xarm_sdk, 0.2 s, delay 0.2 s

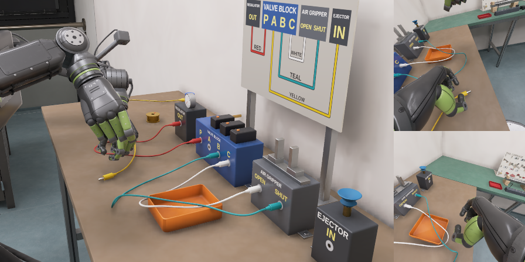R 453 -435 195, 41 8 -91, 19 -98 0, 13, tips 17 27 106, 17 67 108, 7 43 74, -10 40 66, -21 39 60. L 381 -213 55, -36 -20 -91, -52 85 2, 13, tips 18 -27 106, 17 -67 108, 6 -44 74, -10 -41 66, -21 -39 60. Base. Camera 471 -1218 508, 13 92 -36, 99 -14 0
right.set_servo_cartesian([453.2, -434.5, 194.8, 180.0, -24.8, 11.2])
right.set_gripper_position(111)
right.move_thumb(17.1, 27.4, 106.3)
right.move_index(17.3, 66.7, 107.6)
right.move_middle(6.6, 43.2, 74.3)
right.move_ring(-10.2, 39.9, 66.1)
right.move_little(-21.1, 38.9, 59.6)
left.set_servo_cartesian([381.3, -213.0, 55.2, 179.0, -24.6, -148.3])
left.set_gripper_position(117)
left.move_thumb(17.7, -27.0, 106.3)
left.move_index(17.2, -67.0, 107.8)
left.move_middle(6.5, -43.6, 74.1)
left.move_ring(-9.6, -40.5, 65.9)
left.move_little(-21.1, -38.6, 59.7)
base.move(0.0, 0.0, 0.0)

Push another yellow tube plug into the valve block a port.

right.set_servo_cartesian([453.1, -434.8, 194.9, 180.0, -24.8, 11.2])
right.move_thumb(17.1, 26.7, 106.1)
right.move_index(16.8, 66.5, 107.4)
right.move_middle(6.6, 43.2, 74.5)
right.move_ring(-10.3, 39.8, 66.1)
right.move_little(-20.7, 38.9, 59.6)
left.set_servo_cartesian([386.2, -186.4, 105.1, 170.2, -24.0, -128.8])
left.move_thumb(17.7, -27.1, 106.3)
left.move_index(17.3, -67.6, 107.5)
left.move_middle(6.5, -44.0, 73.5)
left.move_ring(-9.6, -40.6, 65.7)
left.move_little(-20.6, -38.7, 59.0)
base.move(0.0, -0.2, 0.0)
